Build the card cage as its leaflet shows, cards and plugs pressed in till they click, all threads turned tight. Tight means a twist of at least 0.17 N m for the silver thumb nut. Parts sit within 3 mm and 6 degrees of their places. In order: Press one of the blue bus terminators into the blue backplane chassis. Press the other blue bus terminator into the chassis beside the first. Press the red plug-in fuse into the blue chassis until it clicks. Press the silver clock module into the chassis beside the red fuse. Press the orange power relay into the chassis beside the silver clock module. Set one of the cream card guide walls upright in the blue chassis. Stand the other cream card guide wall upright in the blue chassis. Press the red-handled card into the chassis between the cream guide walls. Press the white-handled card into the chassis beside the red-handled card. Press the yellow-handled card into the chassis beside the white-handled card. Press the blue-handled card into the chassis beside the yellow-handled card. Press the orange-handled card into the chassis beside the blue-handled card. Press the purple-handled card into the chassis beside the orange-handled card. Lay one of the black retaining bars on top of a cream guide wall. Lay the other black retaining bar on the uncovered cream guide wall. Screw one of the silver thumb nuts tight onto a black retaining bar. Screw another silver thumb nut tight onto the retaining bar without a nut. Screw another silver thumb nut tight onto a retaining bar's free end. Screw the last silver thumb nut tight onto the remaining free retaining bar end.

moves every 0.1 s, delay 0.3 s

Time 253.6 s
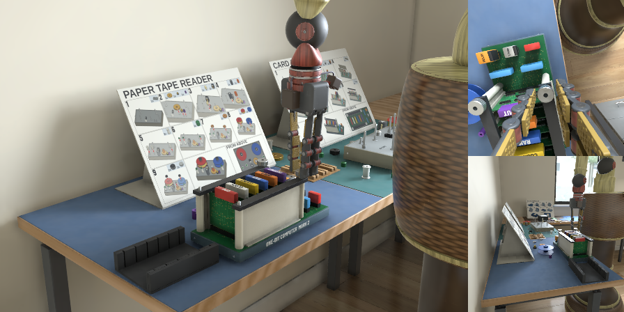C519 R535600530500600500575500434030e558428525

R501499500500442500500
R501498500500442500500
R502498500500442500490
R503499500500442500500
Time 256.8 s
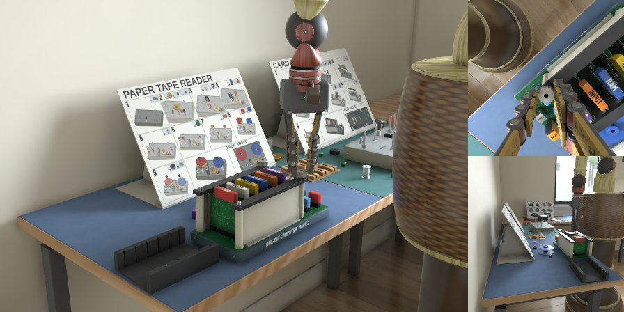C519 R535600530500600500400500509023e556428526

R501498500500558501500
R501498500500558501500
R501498500500554500500
R501498500500534500500
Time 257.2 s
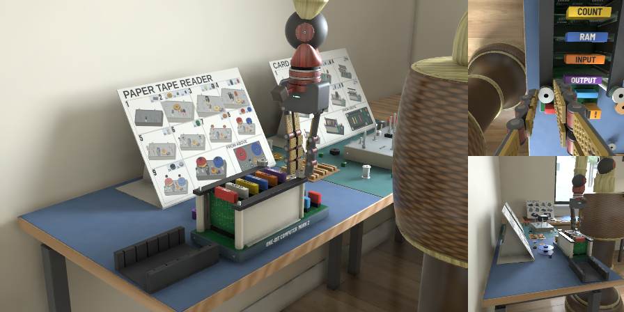C519 R535600530500600500439500580023e556428526

R501498500500513500500
hold
hold
hold
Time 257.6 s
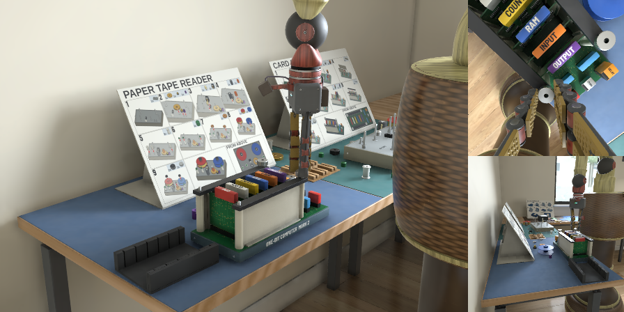C519 R535600530500600500496500600023e555428526

hold
hold
R502497500
hold
hold
R502497500500501500510
R502497500500501500507
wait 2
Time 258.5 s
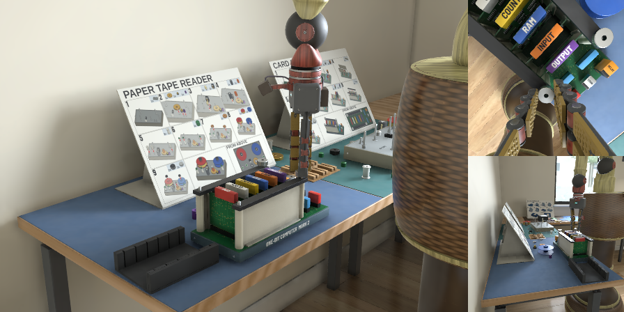C519 R535600530500600500497500600023e556428526

hold
hold
R501499500500487500500
R501499500500465500500
